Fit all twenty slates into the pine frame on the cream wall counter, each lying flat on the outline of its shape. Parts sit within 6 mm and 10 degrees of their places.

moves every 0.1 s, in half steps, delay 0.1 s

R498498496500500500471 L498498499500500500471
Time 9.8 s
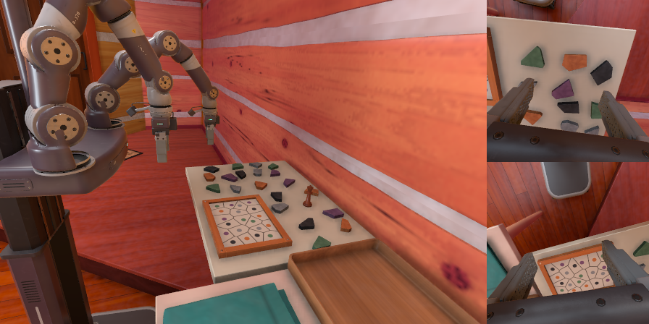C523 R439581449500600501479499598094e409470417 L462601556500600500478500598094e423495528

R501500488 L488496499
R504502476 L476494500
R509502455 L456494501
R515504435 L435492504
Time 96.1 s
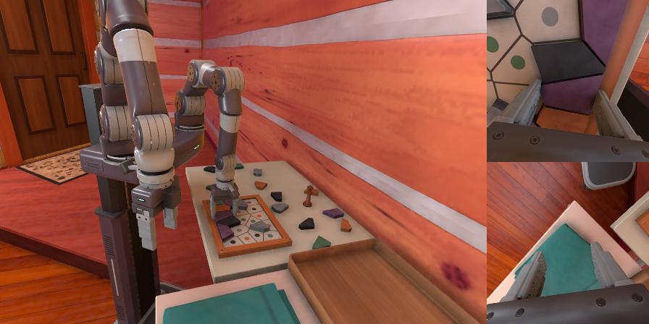C523 R462595365500600500532500595065e439482399 L489649467500600500405500469075e488522468

L500500502500500500510
L498500504500500500505
L498498504
L500480502
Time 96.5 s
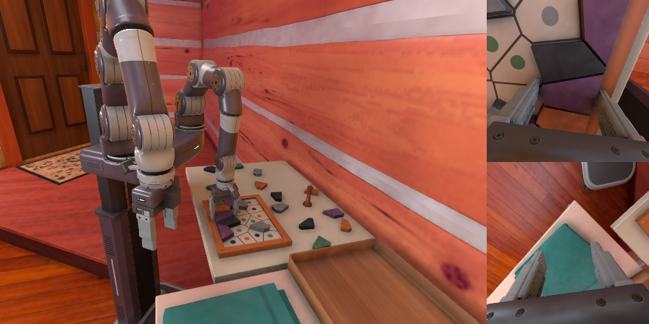C523 R462595365500600500532500595065e439482399 L489649468500600500405500469080e488522468

L500462502
L498448502
L498442502
L500462502500500500497
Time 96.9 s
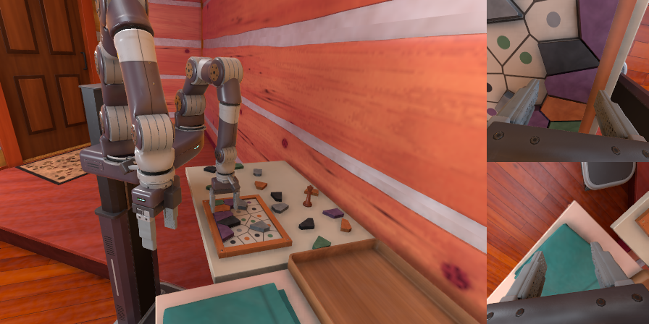C523 R462595365500600500532500595065e439482399 L489640468500600500405500469080e486515470

hold
hold
hold
hold
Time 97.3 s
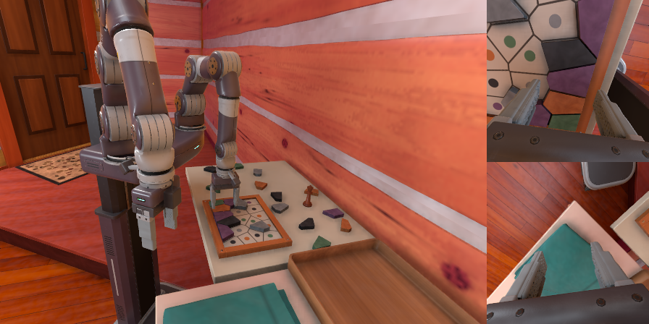C523 R462595365500600500532500595065e439482399 L489637467500600500405500469077e485511472

L498498504
hold
hold
hold
B502499496
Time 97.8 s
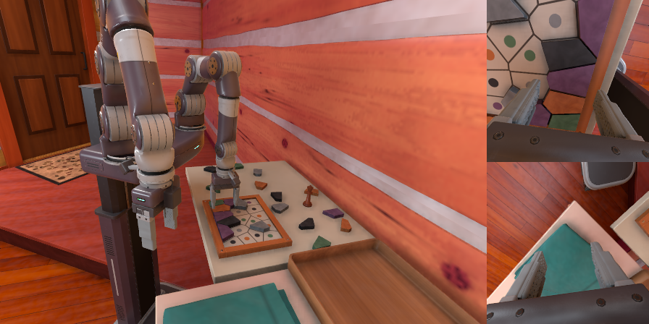C523 R462595365500600500532500595065e439482399 L489637468500600500405500469077e485511472

B507494483
B514488466
B520482451
B524479442
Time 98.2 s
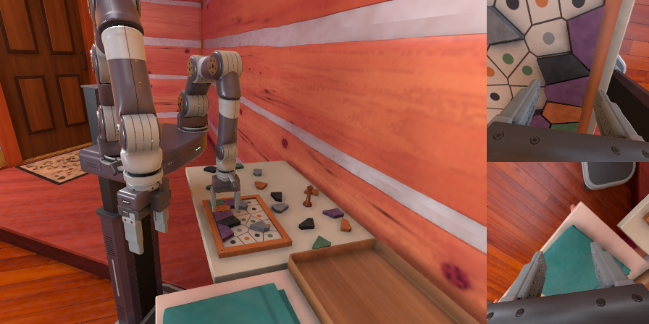C523 R456595359500600499539500592065e436482395 L490637459501600499403500476077e487511465

B525477438
B523478441
B520482450
B514488464
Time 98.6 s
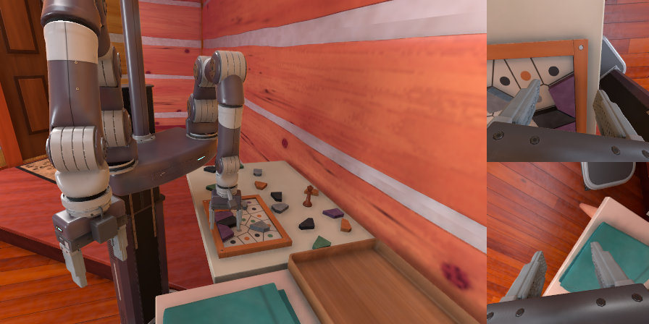C523 R440596339500600500555500584065e427482380 L492637431500600500400500494077e489511440

B507493481
hold
hold
hold
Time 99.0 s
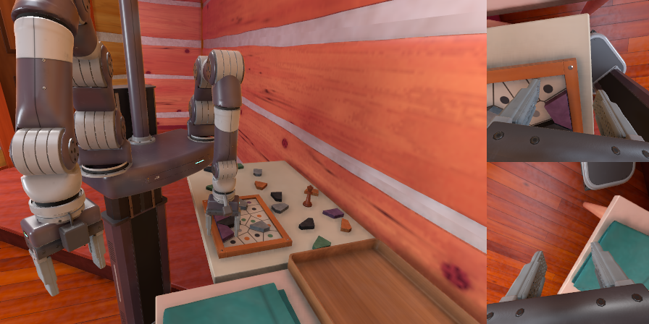C523 R434595336500600500559500581065e422481376 L491637425500600500400500499077e489510431

hold
hold
hold
hold
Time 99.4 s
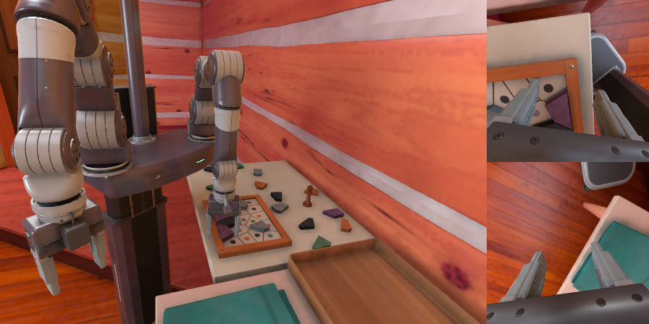C523 R434595336500600500559500581065e423482375 L491637425500600500400500499077e489511431

hold
L501498506500500500480
L513500511500504500500
L529502518500510500500
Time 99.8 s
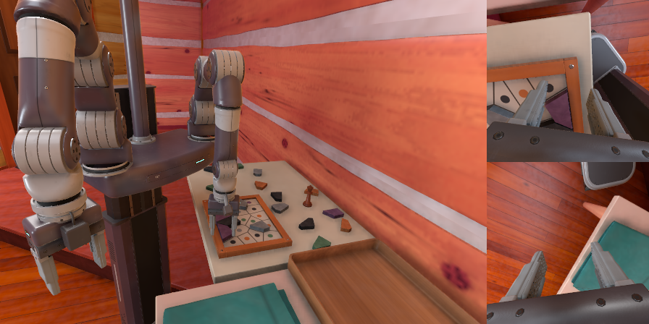C523 R434595336500600500559500581065e423482375 L492637426500600500400500499057e489511431

Re500500502 L550504529500516500500e553504514
L568504541500520500500
L582506548500524500500
L589508552500528500500
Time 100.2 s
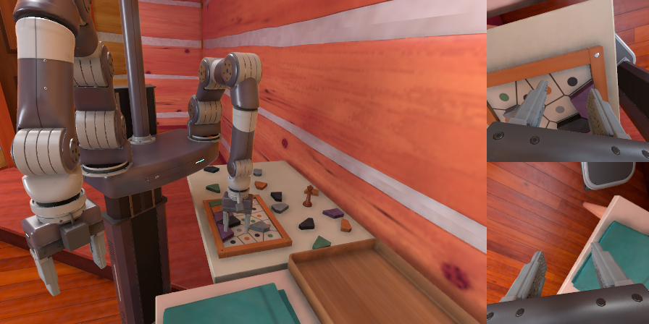C523 R435595336500600500559500581065e423482375 L507638434500600500401500515057e504512437

L591508554500528500500
L591506554500528498500
L591506552500528498500
Re500500502 L590504548500526500500e572508548
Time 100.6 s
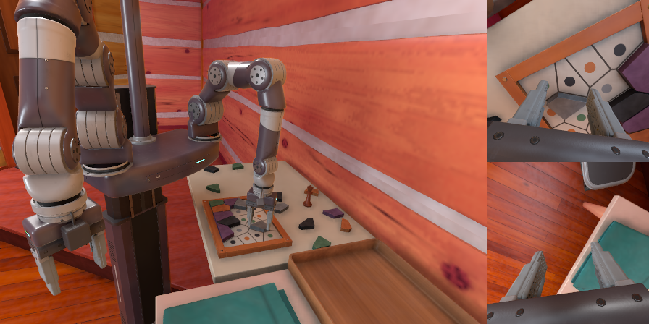C523 R435595336500600500559500581065e423482375 L526640446500600500407500536057e521514450

L573500538500520500500
L556500525500516498500
L546500520500514498500
L542498519500512498500
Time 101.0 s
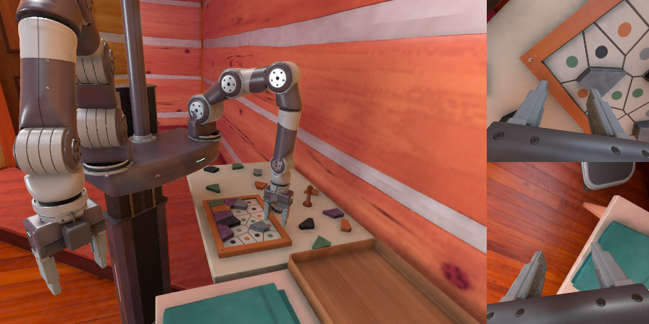C523 R435595336500600500559500581065e422482376 L539641453500600500413500549057e531515457

L545500524500512500500
L564502536500518502500
L585504545499524502500
L593506551498528500500
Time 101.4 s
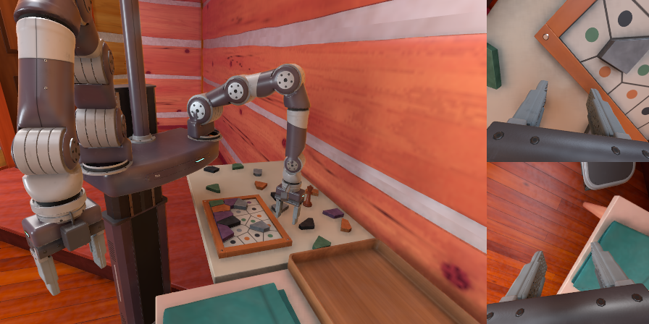C523 R435595336500600500559500581065e422482376 L553642460499600500420499560057e537518465

L592504556500530498500
L589502554501530498500
L591500552501530498500
L591498554501528498500
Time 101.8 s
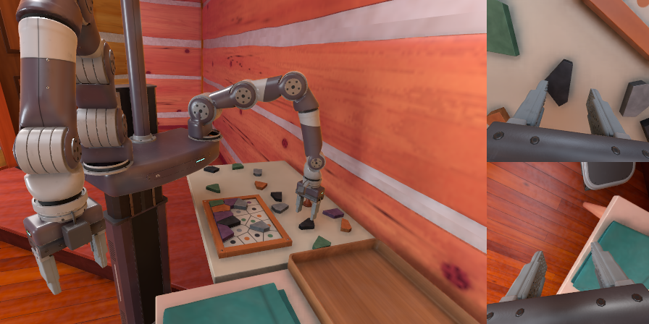C523 R435595336500600500559500581065e422482376 L571643470499600499433500574057e542522474

L589498554501528498500
L591498554501530498500
L589502552502528500500
L577508545502524500500
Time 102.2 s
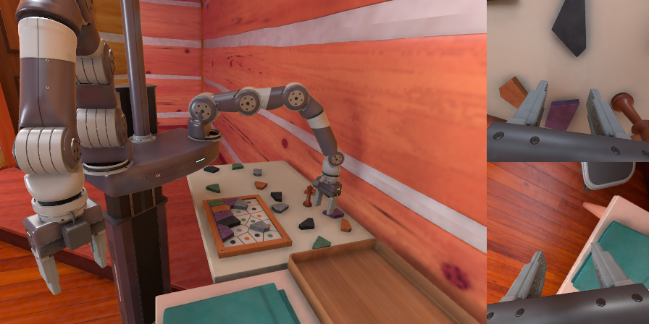C523 R435595336500600500559500581065e422482376 L592643481499600499451500587057e546532483

L562514536501520498500
L544516526501514498500
L525514517501508498500
L510508508501504498500
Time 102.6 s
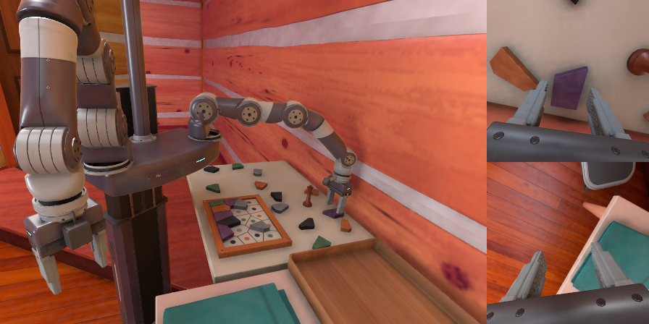C523 R435595336500600500559500581065e422482376 L604646488499600499463500593057e548549488

hold
hold
hold
hold
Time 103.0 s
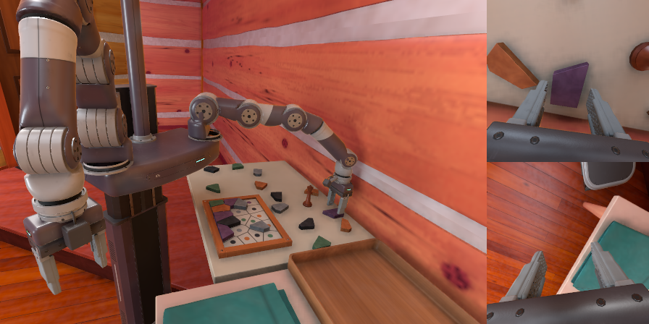C523 R435595336500600500559500581065e422482376 L605647489500600500464500593057e547552489

hold
L498496499
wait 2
L496500501
L498508500
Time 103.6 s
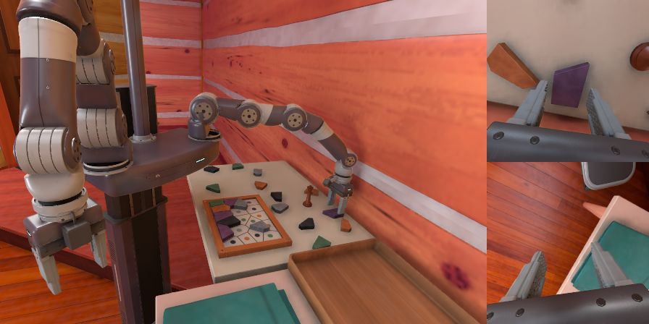C523 R435595336500600500559500581065e422482376 L605647489500600500464500593057e547552489

L498518500
L498522500
L498520500
L498512500
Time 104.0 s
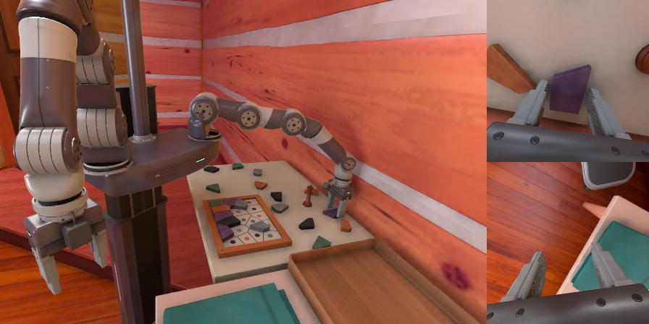C523 R435595336500600500559500581065e422482376 L605651489500600500464500593057e547556489

hold
hold
hold
L498496500500500498481
hold
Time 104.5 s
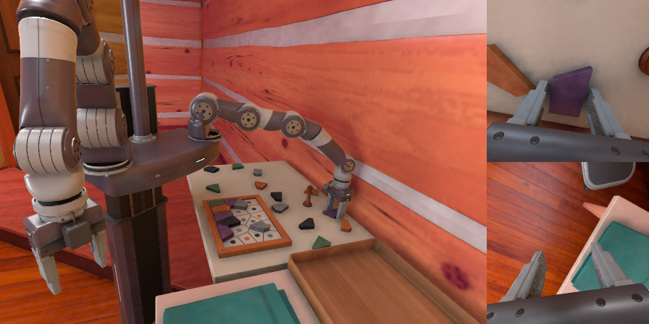C523 R435595336500600500559500581065e422482376 L605652489500600500464500593057e547558489

hold
L496498499
L496486499500500500492
L498466500
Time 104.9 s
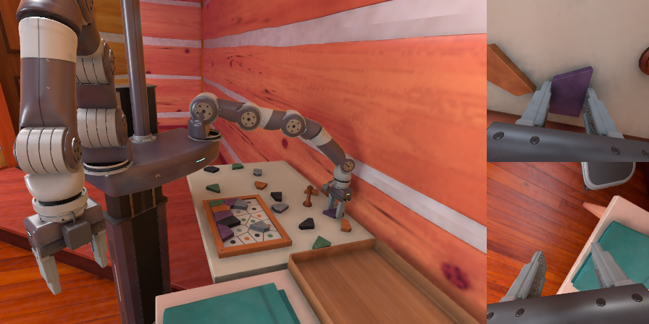C523 R435595336500600500559500581065e422482376 L605652489500600500464500593046e547557489

L494452499
L485454498
L468464495500502500500
L449476494
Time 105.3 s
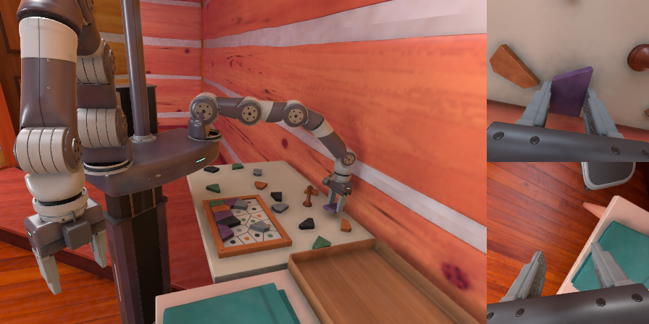C523 R435595336500600500559500581065e422482376 L604644488501600500464501593046e548546489

L427484495
L408490496500502502500
L400496496
L399498498
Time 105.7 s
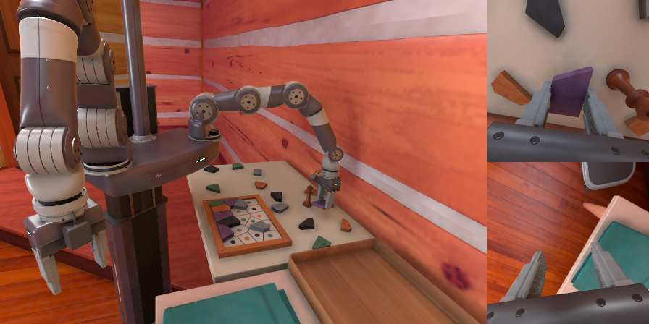C523 R435595336500600500559500581065e422482376 L586641487501600500465500594046e544526487

L398498502
L398498504499502502500
L399498508
L400498512500502502500
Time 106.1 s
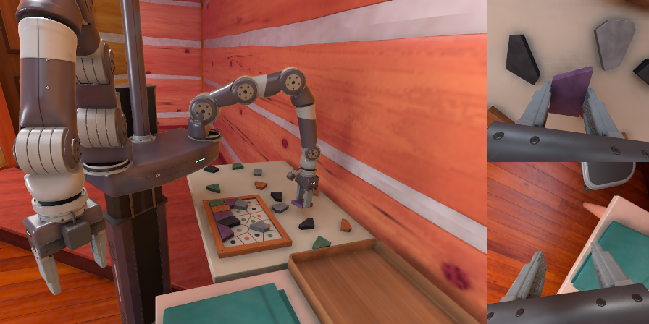C523 R435595336500600500559500581065e423482376 L567641487501600500466500594046e541519488

L407498515
L417498516
Re500500498 L422500517500502500500e479496515
L416500520
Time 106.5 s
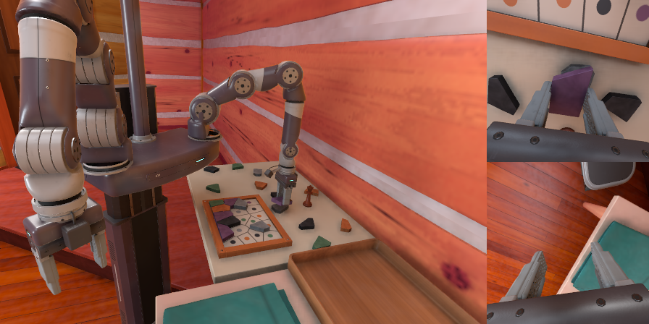C523 R435595336500600500559500581065e423482375 L545641491501600500467500594046e537515491

L407498525
L408498529
L416500529500502502500
L433500522
